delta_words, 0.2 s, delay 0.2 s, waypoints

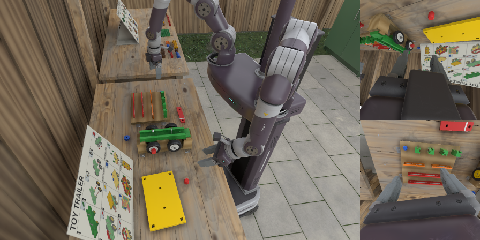R -117 711 1132, 0 100 0, 41 0 -91, 94. L 118 749 575, -66 70 27, -37 0 -93, 56. Base. Camera 1693, 2 69 72, 100 -3 0

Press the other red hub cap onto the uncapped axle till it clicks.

R right 0 tipaway 0 L left 5 down 10 near 10 tipnear 3 cw 11 tipright 3 B500500500
